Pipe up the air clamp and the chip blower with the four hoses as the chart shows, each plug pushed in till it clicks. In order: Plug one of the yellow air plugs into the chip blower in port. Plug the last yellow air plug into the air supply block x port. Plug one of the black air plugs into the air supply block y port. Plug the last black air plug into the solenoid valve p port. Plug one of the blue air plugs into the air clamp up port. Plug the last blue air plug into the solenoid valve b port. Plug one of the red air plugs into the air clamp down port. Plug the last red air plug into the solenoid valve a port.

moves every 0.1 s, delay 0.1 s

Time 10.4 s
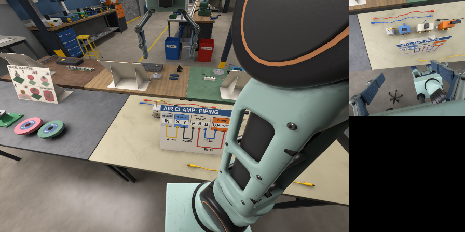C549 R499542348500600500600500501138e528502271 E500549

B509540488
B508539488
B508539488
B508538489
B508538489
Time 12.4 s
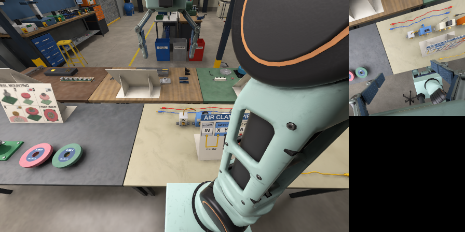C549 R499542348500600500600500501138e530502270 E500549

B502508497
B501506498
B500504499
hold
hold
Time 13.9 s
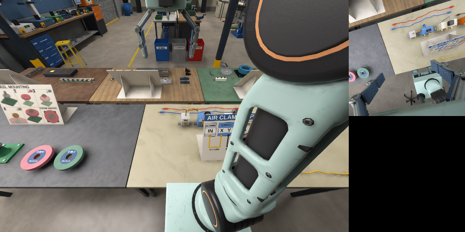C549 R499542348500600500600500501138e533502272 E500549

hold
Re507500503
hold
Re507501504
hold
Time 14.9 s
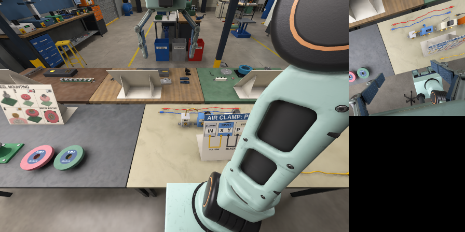C549 R499542348500600500600500501138e541503277 E500549

Re513503510
Re515504513
R501501500500500500460e516505513
R509509496500496500460e518501498
R518519491500492500460e520497482
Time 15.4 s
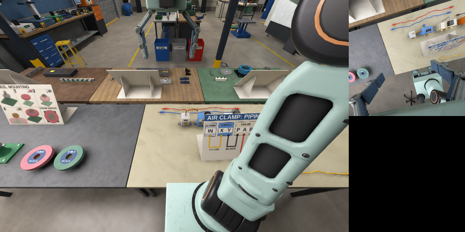C549 R500543347500600500600500502136e548505281 E500549

R523523488500491500460e521497475
R524524488501490501460e524500478
R524524489500490501460e532504484
R527526488500489500460e541509491
R534533484501486500460
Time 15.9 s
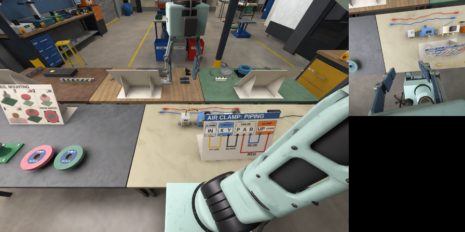C549 R514558341499600502597500523062e566506271 E500549

R540539481501484501465
R542541480500483502500
R540540481500483501500
R539540481500484501500
R541541479500483501500
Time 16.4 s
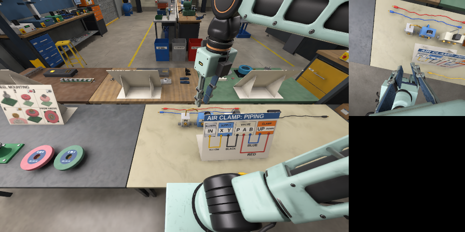C549 R534578331496600503587502550028e592518265 E500549

R542541480500483501500
R540540481500483501500
R539540480500483500500
R540540480500484500500
R541541479500484501500
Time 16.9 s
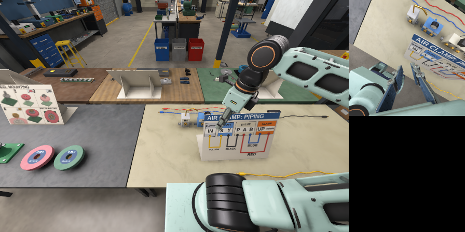C549 R556600320492600503566503575028e615542253 E500549

R541541479500483501500
R541541479499483501500
R539540480499483500500e504536463
R539541479500483500500e497531461
R540542478500483500500e495533461
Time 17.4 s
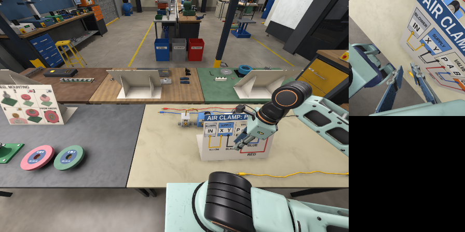C549 R578623309489599501538504593028e624569234 E500549

R540542477500484499500e490523461
R538542477501484498500e487521462
R534540476502484498500
R531537478501486498500
R525529483501489498500
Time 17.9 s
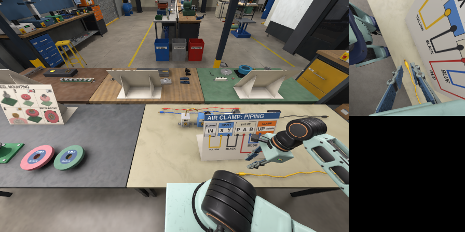C549 R598646297488599500507501600028e619586212 E500549

R517520488501493499500
R509509494500497499500
hold
hold
hold
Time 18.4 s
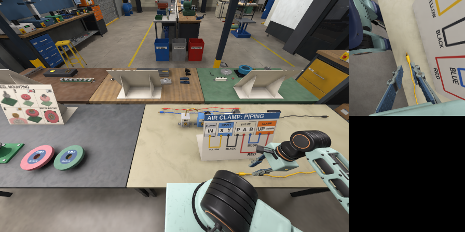C549 R604653293490599500498500600028e615591206 E500549

R498514501500500498500e500509500
R496528502500500497500e500516501
R494536504500501497500e501518503
R493538504500501496500e502516507
R495534503e501515505
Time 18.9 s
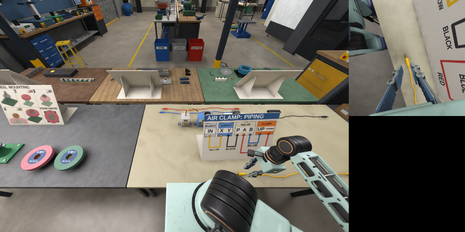C549 R602666294493600500499500600028e615597207 E500549

R498527501500500498500e499514501
R499521499e498511501
R499515499e498508500
R500508500
R501504500500500500472
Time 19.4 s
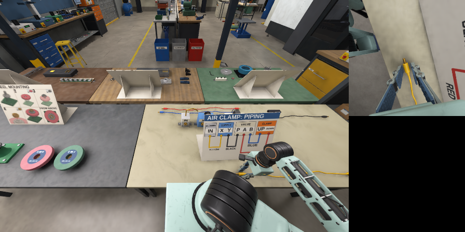C549 R601677295496600500498500600027e616604208 E500549

hold
hold
hold
R500503497
hold
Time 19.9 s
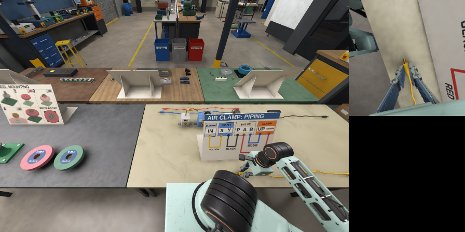C549 R601677295496600501498499600014e615604208 E500549

hold
hold
R500487499498501501500
R498472501497502501500e508484511
R489465507493505501500e517482526
R477465512488508502500e525473547
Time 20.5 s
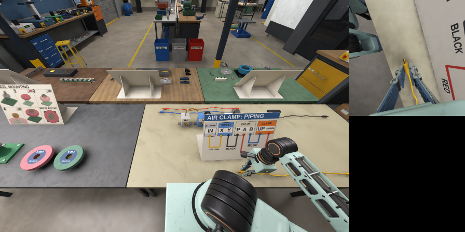C549 R600670296495600497501503600014e617600210 E500549

R463469514484512501500e528454566
R450475513483514499500e523456577
R442479509484514499500e514474577
R441482506486514499500e506484572
R440486504487514499500e501490568
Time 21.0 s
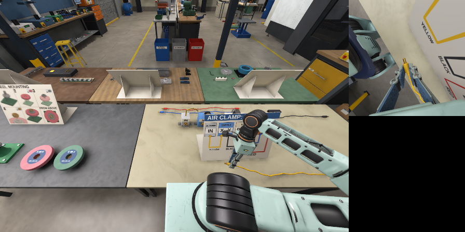C549 R576656301493595471524530592014e628582244 E500549

R438487503488513500500e496492564
R437489502490514500500e491494560
R440491503493515500500e487495553
R447494506497515500500e488498541
R454498512500517499500e489495532
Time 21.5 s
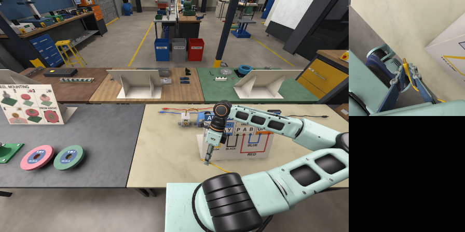C549 R543650302487589457548544576014e625577279 E500549

R463503523504520498500e489494525
R471508534508522496500e490492520
R478511542510523495500e488489519
R484513545511523494500e487486518
R487514548512523492500e484485522
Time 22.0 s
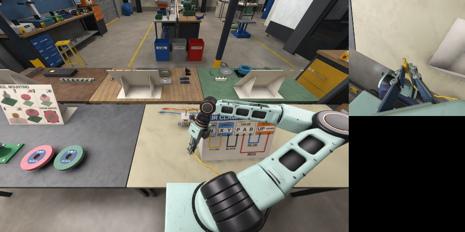C549 R526654321480595476579530553014e616571298 E500549

R491514551512523491500e480485525
R495515553511523490500e477486527
R499516555510523490500e475489528
R503516555509522491500e476492526
R507515551507520492500e480497522
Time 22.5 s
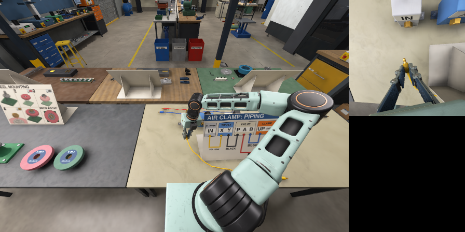C549 R523662346492600497597509521014e605565310 E500549

R508512541506516494500e484501517
R506508528504510496500
R504504515503505498500
hold
hold
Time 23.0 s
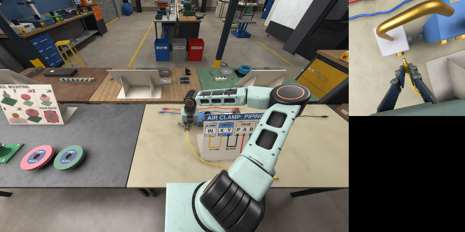C549 R525667362500600505600500501014e597565318 E500549

hold
R500500496
R500500492
R501500494
hold
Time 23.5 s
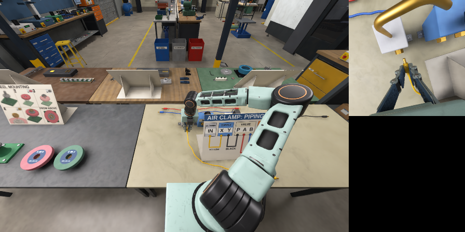C549 R526667360500600505600500501014e597564318 E500549

R500500500
hold
R499500500
R498501502501500500500
R496502505503500499500
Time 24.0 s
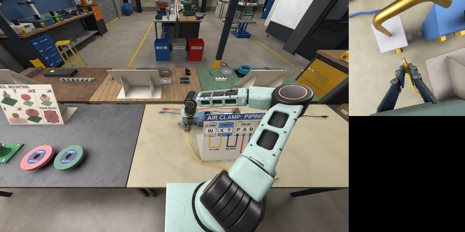C549 R525667361500600506600500501014e597564318 E500549

R495503506503500499500
R496503506503500500500
hold
R499500501
R499499500501501500500
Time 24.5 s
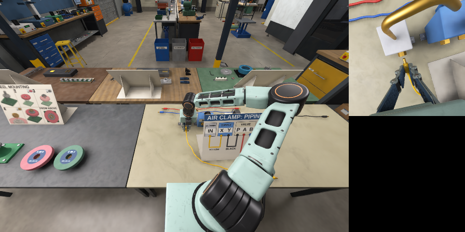C549 R524668363500600509600500501014e596564319 E500549

hold
R500500500500500500500
hold
hold
R500500503
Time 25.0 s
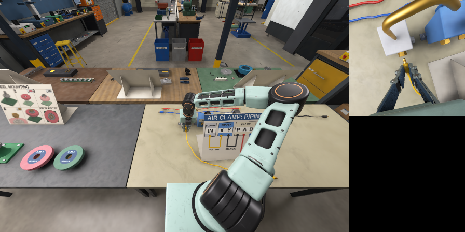C549 R524668363500600510600500501014e596564319 E500549

R500499505e501504501
R500499506
R500500506
R500500506
R500500507
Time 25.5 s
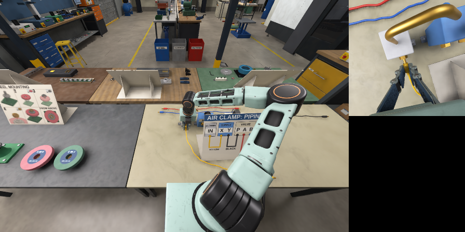C549 R523668365500600510600500500014e595565320 E500549

hold
R501501503
hold
hold
R501501509
R501501514
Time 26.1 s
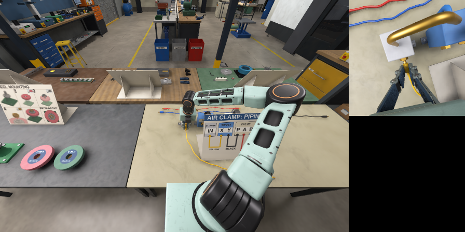C549 R523668368500600510600500501014e595565321 E500549

R501501516
R501502519
R501502517
R501502513
R501502504e504501497
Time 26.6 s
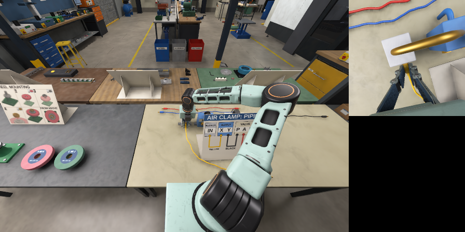C549 R523668370500600507600499501014e593566323 E500549

R501502496e507499494
R501502494
hold
hold
R500501497500500500514
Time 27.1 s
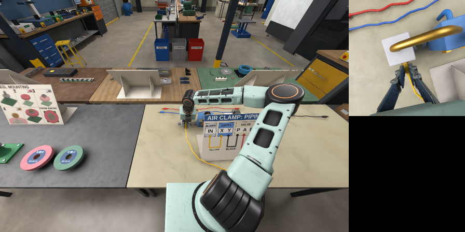C549 R524668368500599510600500501014e595566321 E500549

R500500498500500500513
R500500499
R500500502
hold
R500498500
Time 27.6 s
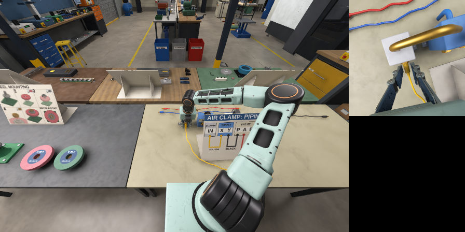C549 R523668369500599510600500501027e595566321 E500549

R500487499
R500475496500501500500e503486492
R501464485499504500500e504479487
R502459473497508499500e505473482
R504460461496513499500e506470477
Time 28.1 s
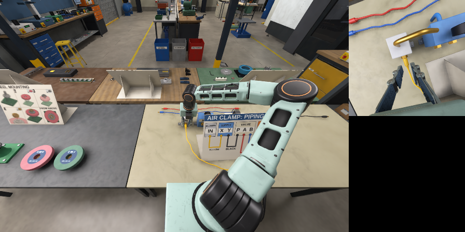C549 R524653362501600509600499494027e596556315 E500549

R505465454495516499500e507471474
R509469449494517500500e509473469
R514473448494518500500e513477463
R523477451494519500500e518483457
R533482457494519501500e523490450
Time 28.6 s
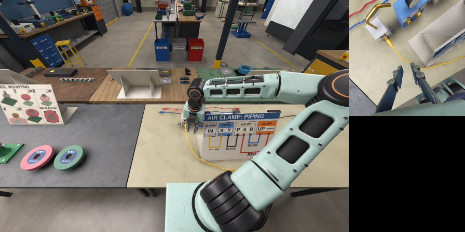C549 R531636336503600500593497463027e604542295 E500549

R544489465494518501500e526497444
R552494473495517501500e524504441
R557498479496516501500e520508441
R558502483497516500500e516509444
R559505484499516499500e511510445
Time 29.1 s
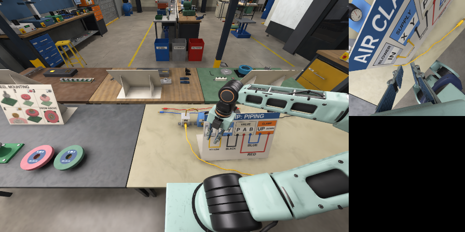C549 R560633322500600493576496435027e616544262 E500549

R559506484500515499500e506511446
R559507484501514499500e501510451
R559508485501515498500e499509454
R559508485501515498500e497509459
R559508485502514498500e495509463
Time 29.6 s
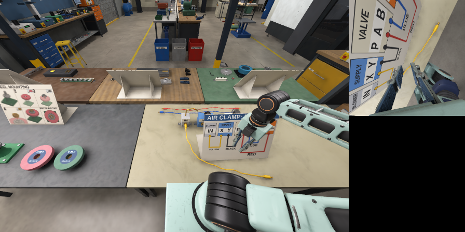C549 R592637314498600495555497417027e618551235 E500549

R559508484502514497500e494508468
R559508484501515497500e495509474
R559508484501515497500e496509480
R560509484501515497500e497508484
R559508485501514497500e499508488
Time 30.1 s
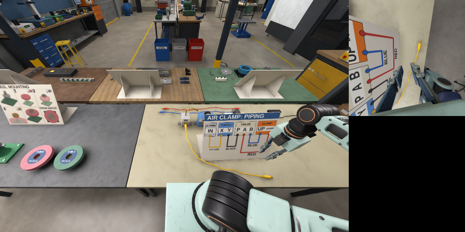C549 R624641306501600498530498405027e616556221 E500549

R559508485502514497500e500509491
R558508485502514497500e501509494
R554508485501514497500e503510498
R543507488500511497500e503508500
R532505492500508498500
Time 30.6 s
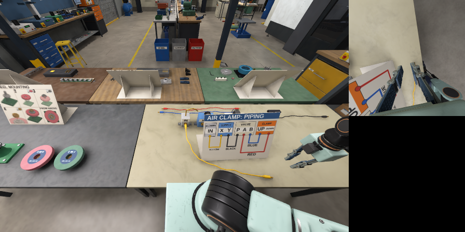C549 R653645298503600500506500400027e617562218 E500549

R518503496
hold
R501500500500500498500
hold
R498502500
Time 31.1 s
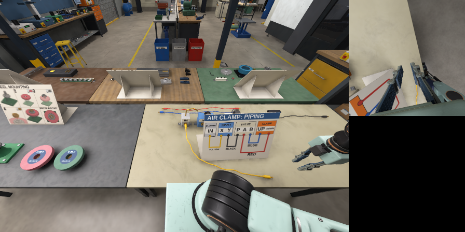C549 R658646297505600500502500400027e617562219 E500549

R490513498500501500500
R481526495500503500500e498508490
R468532491501505500500e495509484
R458532489501506500500e493506483
R459531490500505500500e495506486
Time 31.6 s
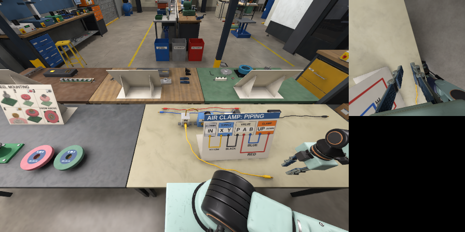C549 R646657294505600500496500400027e616564215 E500549

R466531492500504500500e498509491
R481531495500503500500e502514497
R492531497e505517501
R499526499e505515502
R501519500500500500472
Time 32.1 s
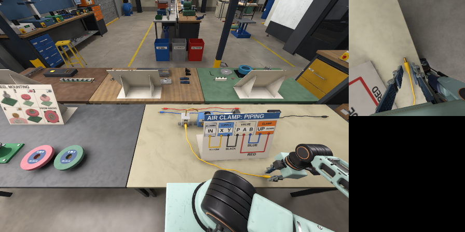C549 R634674291506600500491500400027e616570211 E500549

R500510500
hold
hold
hold
hold
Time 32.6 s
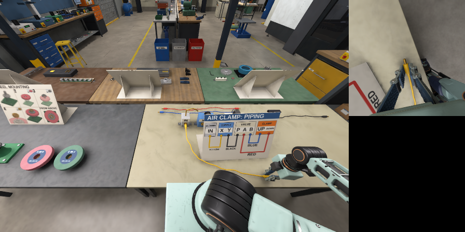C549 R634678291506600500491500400014e617573212 E500549

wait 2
R499486500
R495471501499499501500e495483498
R481466504497496503500e497481505
R466469506494494504500e500478514
R451475508490491504500e506478525
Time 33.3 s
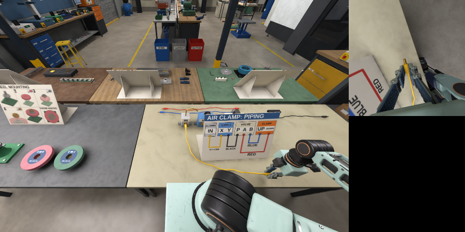C549 R629666292504600497495497400014e615567212 E500549

R442483509488490505500e511483536
R439489510488490505500e513487544
R438492510488490505500e514492551
R437493510488490505500e513495560
R437494510488490504500e511499567
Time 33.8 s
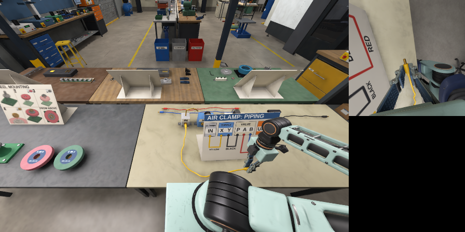C549 R593658297499596474516474405014e621557239 E500549

R436495509488489503500e507502573
R436496508488489503500e500505579
R435496507489489502500e492507582
R437496505491489501500e484509580
R437497502493487500500e475509580
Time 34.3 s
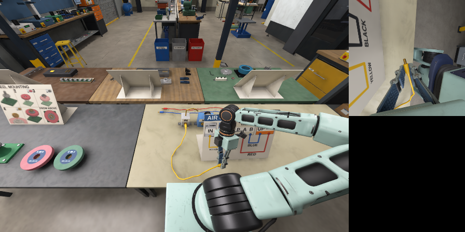C549 R562655300505589456534457417014e621558273 E500549

R439498500495486499500e467508576
R447499502498485499500e462508566
R457502508499484500500e460508556
R469506522500482500500e460509547
R480510538502480499500e463510539
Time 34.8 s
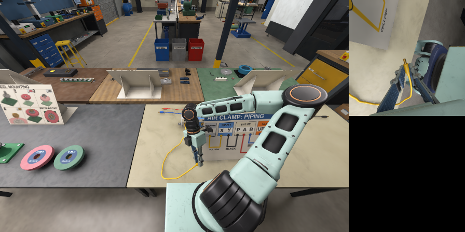C549 R533655304524586455558450436014e596563319 E500549

R492513550503478499500e467511530
R501515558504475499500e473510523
R510515560505476499500e483507514
R518514560505476500500e490504507
R525512558505476500500e500501500
